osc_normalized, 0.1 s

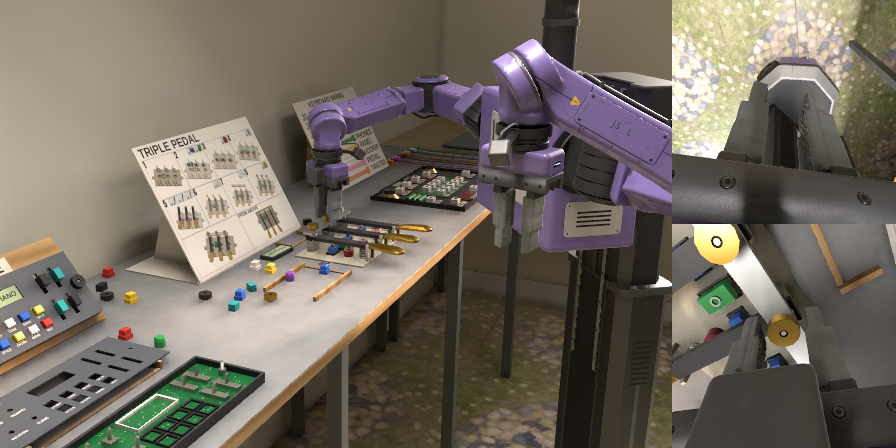R 405 -374 69, 0 0 -100, 54 -84 0, 34. L 308 441 265, 0 0 -100, 61 -79 0, 27. Base. Camera 736 1379 597, -19 -94 -30, -98 20 0

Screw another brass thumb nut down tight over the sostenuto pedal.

[-0.002, 0.001, -0.003, 0.000, -0.001, 0.263, 0.15, 0.000, 0.000, 0.000, 0.000, 0.000, 0.000, 0.42, 0.000, 0.000, 0.000]
